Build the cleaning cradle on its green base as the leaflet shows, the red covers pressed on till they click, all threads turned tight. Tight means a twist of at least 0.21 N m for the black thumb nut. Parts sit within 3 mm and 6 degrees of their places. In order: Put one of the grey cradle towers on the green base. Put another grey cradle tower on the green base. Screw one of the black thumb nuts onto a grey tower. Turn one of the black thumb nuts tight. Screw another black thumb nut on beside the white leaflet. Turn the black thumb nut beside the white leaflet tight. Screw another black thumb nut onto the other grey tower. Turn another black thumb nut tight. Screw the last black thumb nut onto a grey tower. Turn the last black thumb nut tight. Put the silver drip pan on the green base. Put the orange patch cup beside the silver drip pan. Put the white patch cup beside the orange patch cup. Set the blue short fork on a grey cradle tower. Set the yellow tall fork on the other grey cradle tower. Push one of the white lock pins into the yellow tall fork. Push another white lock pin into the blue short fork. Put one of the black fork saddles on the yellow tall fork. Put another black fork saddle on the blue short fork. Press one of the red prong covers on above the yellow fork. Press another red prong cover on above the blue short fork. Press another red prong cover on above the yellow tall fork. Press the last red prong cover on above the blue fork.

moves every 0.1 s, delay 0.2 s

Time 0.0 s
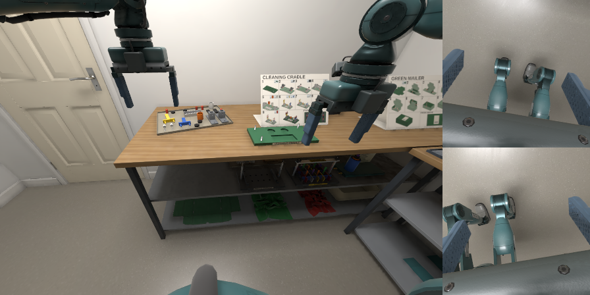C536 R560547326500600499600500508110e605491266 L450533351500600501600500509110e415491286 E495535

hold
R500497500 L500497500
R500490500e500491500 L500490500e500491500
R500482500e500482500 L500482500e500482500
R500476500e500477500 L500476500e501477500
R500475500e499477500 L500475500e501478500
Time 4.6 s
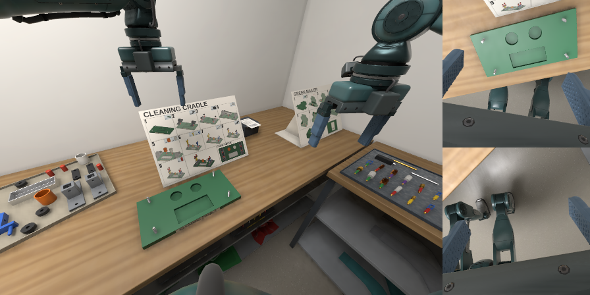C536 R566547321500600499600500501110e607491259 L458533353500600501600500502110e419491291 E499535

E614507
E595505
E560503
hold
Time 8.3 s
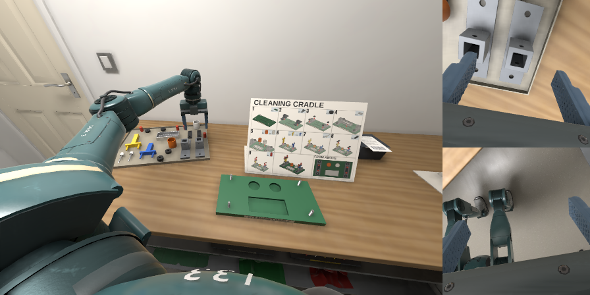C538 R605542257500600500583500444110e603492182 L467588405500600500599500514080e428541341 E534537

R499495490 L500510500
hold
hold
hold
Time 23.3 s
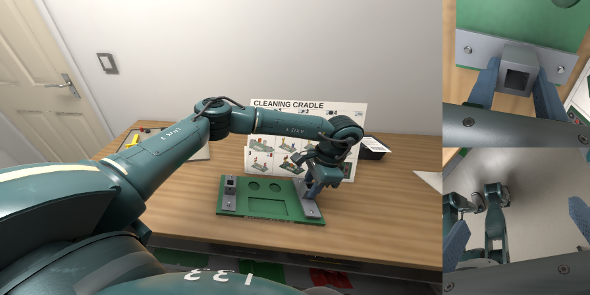C538 R604538249500600500583500444110e602495175 L566598326500600500512500599036e491539334 E534537

L500506500
L500505500
L500505500
hold
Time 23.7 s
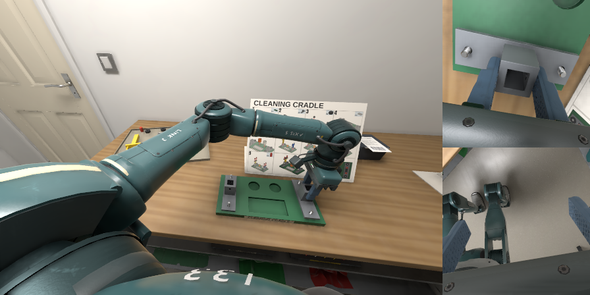C538 R604538249500600500583500444110e602495175 L566601327500600500512500599036e491540334 E534537

L500501500
L500501500
hold
L500501500500500500511
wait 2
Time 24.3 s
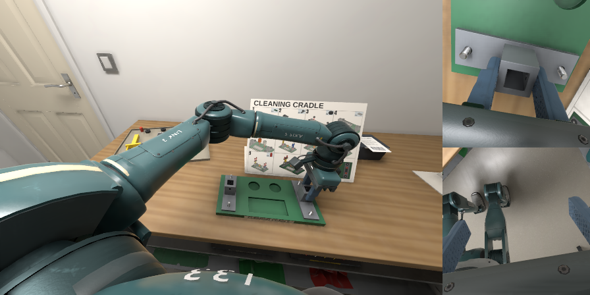C538 R604538249500600500583500444110e602495175 L566602327500600500512500599036e491541334 E534537

hold
L500498500
L500487500
L498474501500501500500
L482470507500504500500
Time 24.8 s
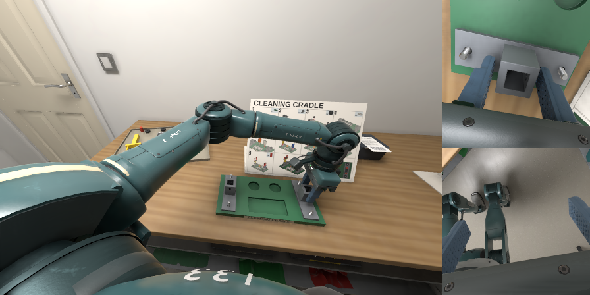C538 R604538249500600500583500444110e602495175 L566602327500600500512500599047e491541334 E534537

L462475515500507500500
L447485520499509500500
L441494522499511500500
L439500522500512500500
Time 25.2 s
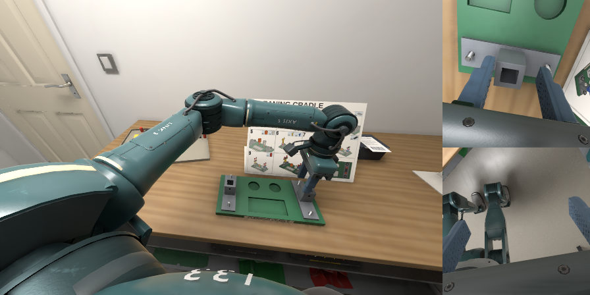C538 R604538249500600500583500444110e602495175 L558591330500600501517499599047e483536338 E534537

L438503523500513501496
L439505523500514501500e440502505
L440506523500514501500e440501499
L439507523500514501500e441502495
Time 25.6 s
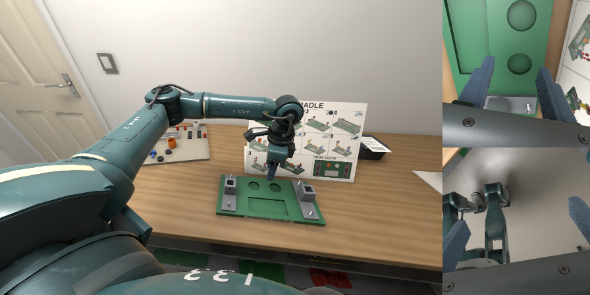C538 R604538249500600500583500444110e602495175 L533590339501600500533499594043e458536344 E534537

L439506523499514501500
L440504523500515500500
L440507522500515500500
L441505523500515500500
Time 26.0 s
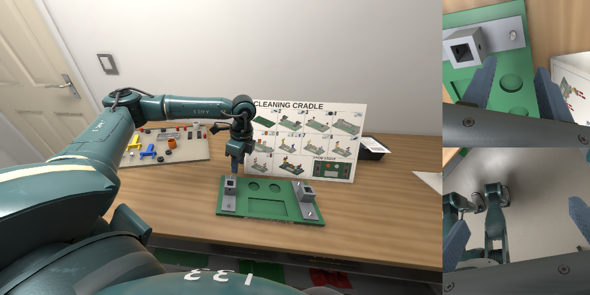C538 R604539249500600500583500444110e602496175 L508593349500600500552500585043e433538343 E534537

L439506523500515501500
L439506523500515501500
L440505523500514501500
L440505523500514500500
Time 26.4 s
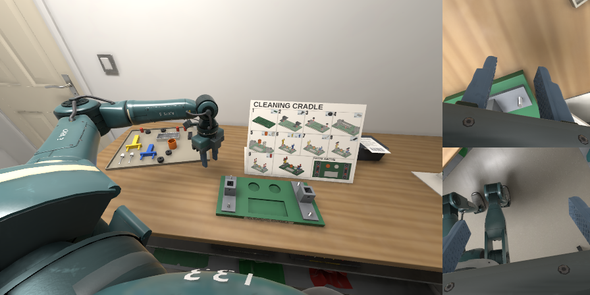C538 R604539249500600500583500444110e603496175 L482596358501600500569500572043e411540334 E534537

L440506522500514500500
L440507523500513501500
L441508523501512501500
L444511521501511500500
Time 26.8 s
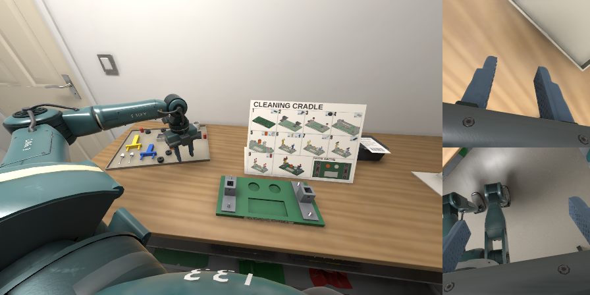C538 R604539249500600500583500444110e603496175 L457598368501600500582500557043e397541323 E534537

L449513519500510500500
L461516514500508501500
L476516509500505501500
L489511504
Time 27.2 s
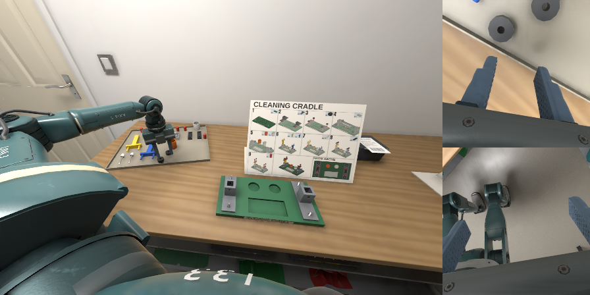C538 R604539249500600500583500444110e603496175 L433603377501600500590500543043e390541316 E534537

L497504502500501500500
hold
hold
hold
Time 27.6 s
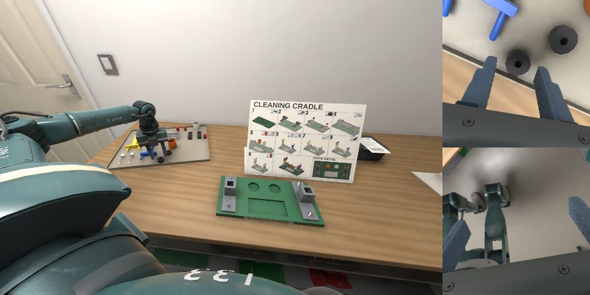C538 R604539249500600500583500444110e603496175 L426607380500600500592500538043e390542315 E534537

hold
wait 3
L501507500
L501513500
L501515500
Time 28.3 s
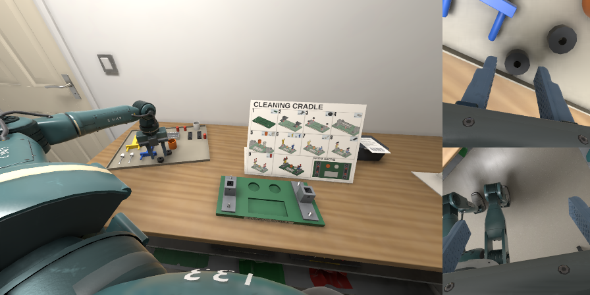C538 R604539249500600500583500444110e603496175 L427608380500600500592500538043e390542315 E534537

L501512501
L500508500
L500505500501500500494
hold
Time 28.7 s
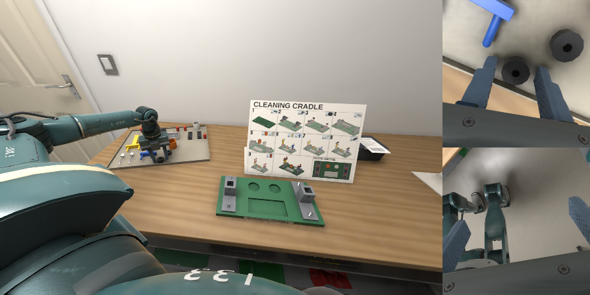C538 R604539249500600500583500444110e603496175 L427613380500600500592500538043e391542316 E534537

L500500500500500500494
hold
L500500500500500500494
hold
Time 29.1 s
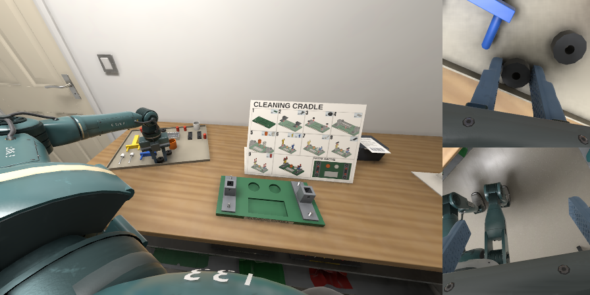C538 R604539249500600500583500444110e603496175 L427614380500600500592500538032e390542316 E534537

L500500500500500500494
hold
L500498500500499500500
L501486499500497500500
L506473498500494500500
L522466490500484500500
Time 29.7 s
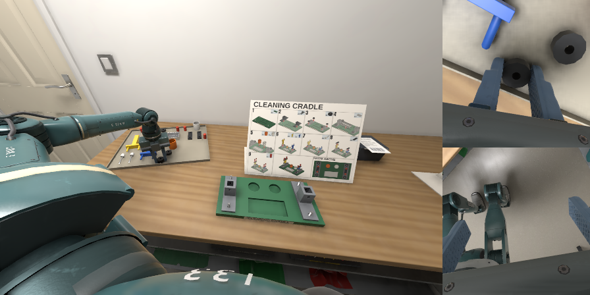C538 R604539249500600500583500444110e603496175 L427614380500600500592500539029e391542316 E534537

L539468481500473500500
L552476475500466500500
L557485472500462500500
L560491471499459499500
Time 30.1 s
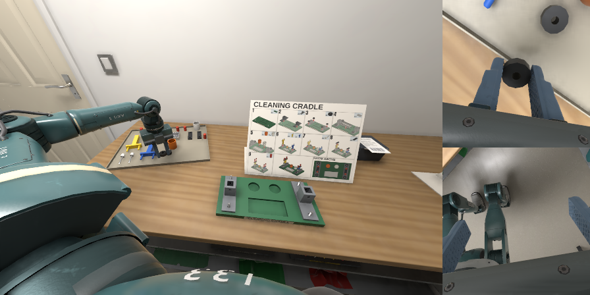C538 R604539249500600500583500444110e603496175 L436601376500600501581500558029e390541316 E534537

L560494471499456499500
L559495471500454500500e526500525
L558496472500454500500e530499526
L557496472500453499500e535498527
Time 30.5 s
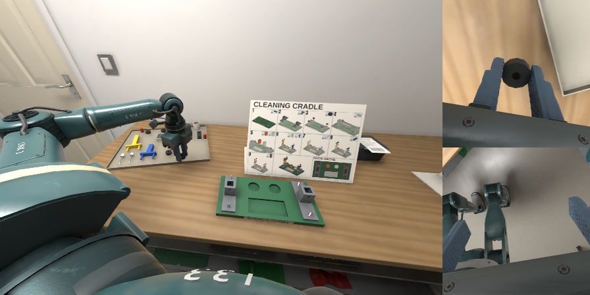C538 R604539249500600500583500444110e603496175 L460596364500600500536500593029e397542323 E534537

L557497472499452499500
L557496472500451500500
L558496471500450500500
L559497471500450500500
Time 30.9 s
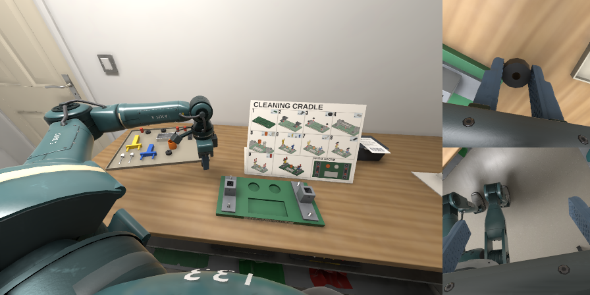C538 R604539249500600499583500444110e603496175 L484595352500600500470500595029e411542334 E534537

L560496471500449500500e558497518
L560496471500449500500e561495513
L559496471500451499500
L560496471500452499500
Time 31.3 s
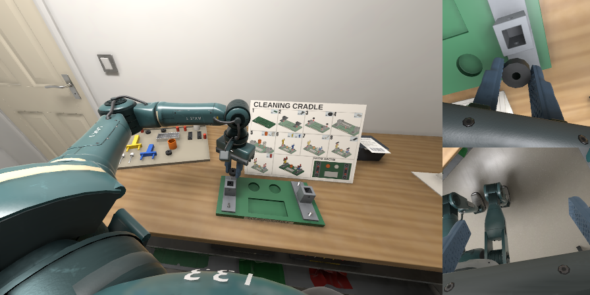C538 R604539249500600499583500444110e603496175 L509593339499600500414499551029e435542343 E534537

L561497471500453500500
L561499471500455500500
L560501470500458500500
L556507472500463499500
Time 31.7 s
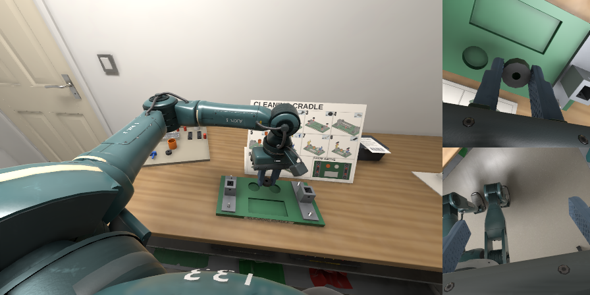C538 R604539249500600500583500444110e603496175 L534592327499600500401499485029e462540344 E534537

L551514475501468499500
L537519482501475499500
L522522490500482500500
L509517497500490500500
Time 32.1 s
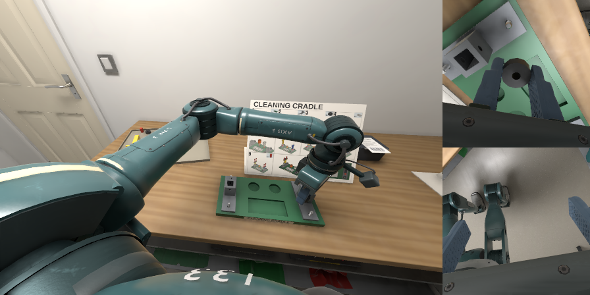C538 R604539249500600500583500444110e602496175 L558594315500600500423500436029e486542336 E534537

L502508500500496500500
L500501500
hold
hold
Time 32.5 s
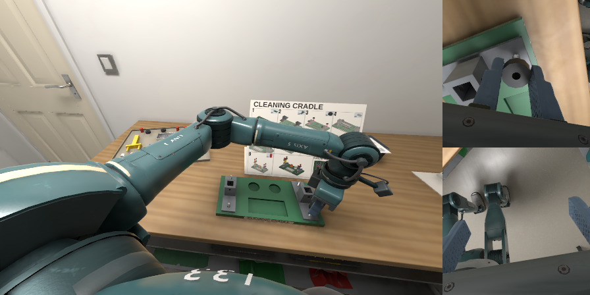C538 R604539249500600500583500444110e602496175 L564601312500600500436500423029e492545333 E534537

L500502500
L500504500
L500506500499500499500
L500506500
L499506500
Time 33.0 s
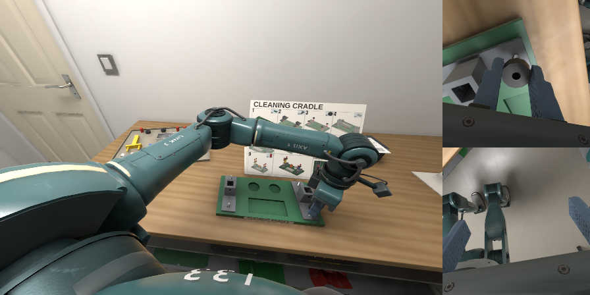C538 R604539249500600500583500444110e603496175 L564601312500600500436500423029e492545333 E534537

L499505500
L500506500
L500506500
L500506500
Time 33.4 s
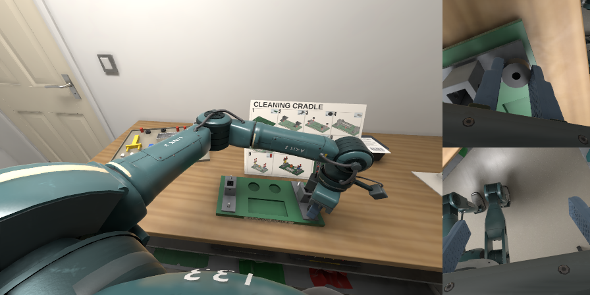C538 R604539249500600500583500444110e603496175 L564604312501600499436500423029e491547333 E534537

L500506500
L500506500
L500505500
hold
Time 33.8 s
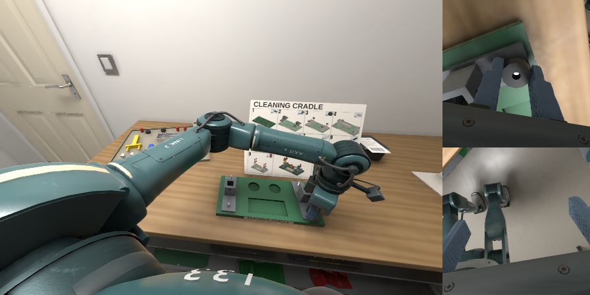C538 R604539249500600500583500444110e603496175 L564606312501600499436500423029e491548333 E534537

hold
L500501500500524500500
L500500500500549500500
L500500500500560500500
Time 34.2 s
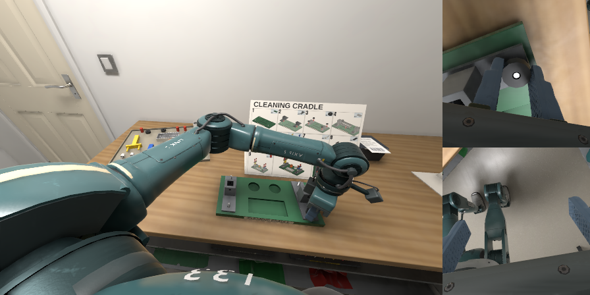C538 R604539249500600500583500444110e603496175 L564607312501600499436500423029e492549333 E534537

L500500500500560499500
L499500500500560499500
L499500500500560499500
L499500500500560499500
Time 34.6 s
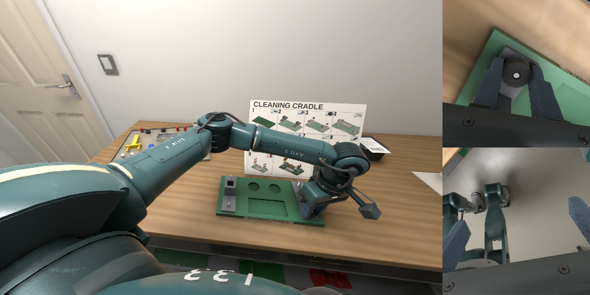C538 R604539249500600500583500444110e602496175 L564607312500600499400500490029e492548333 E534537

L499500500500560499500
L499500500500560499500
L499500500500561499500
L499500500500561499500
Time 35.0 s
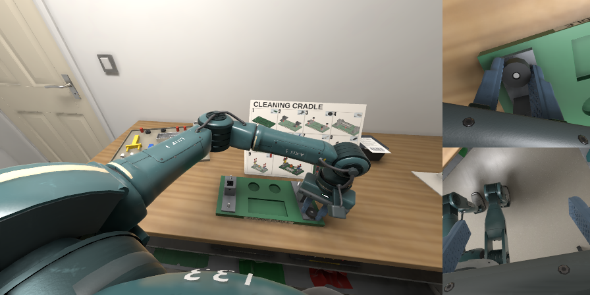C538 R604539249500600500583500444110e602496175 L564607312500600499428500569029e492547333 E534537

L499500500500560499500
L499500501500560499500
L499500501500560500500
L499500501500560500500
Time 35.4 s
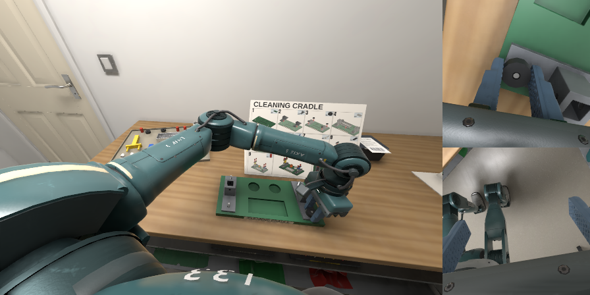C538 R604539249500600500583500444110e602496175 L564607312500600500507500600029e492546333 E534537

L499500501500560500500
L499500501500561499500
L499500501500561499500
L499500501500560499500
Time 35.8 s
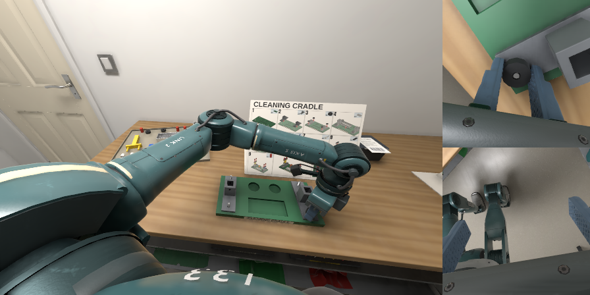C538 R604539249500600500583500444110e602496175 L564608312500600500581500559028e492546333 E534537

L499500501501559500500
L499500501501560499500
L499500501500561499500
L500500501500561499500
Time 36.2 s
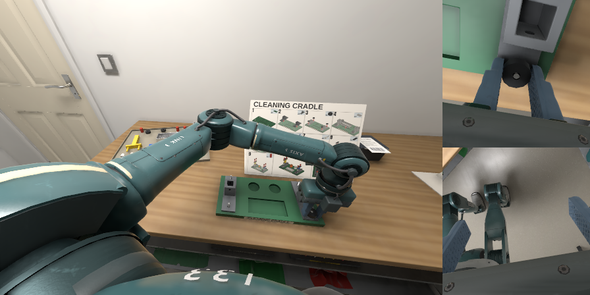C538 R604539249500600500583500444110e602496175 L564608312500600499597499476028e492546333 E534537

L500500501501552500511
L500500501500511500500
L500500500500468500500
L500500500500445500500
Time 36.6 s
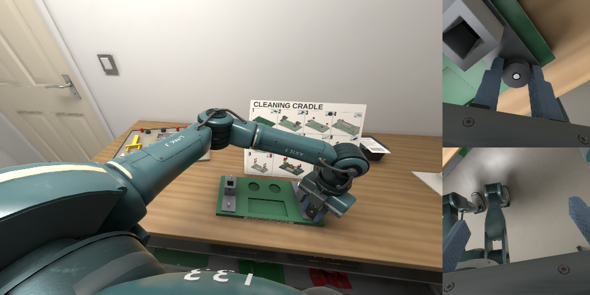C538 R604539249500600500583500444110e603496175 L564608312500600500547500412033e492545333 E534537

L500500499500441500500
L500500500500440500500
L500500500500439501500
L500500500500439501500
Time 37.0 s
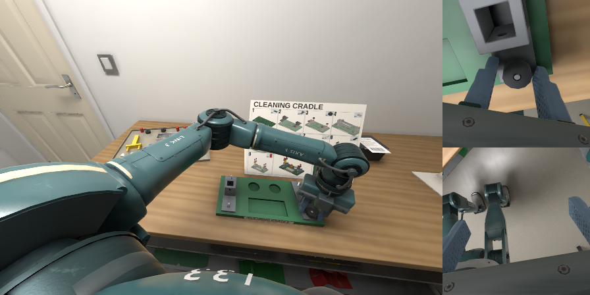C538 R604539249500600500583500444110e603496175 L564608312501600500590499456039e492546333 E534537

L500500500500440500500
L500500500500440500500
L500500500500440500500e500499500
L500500500500440501500
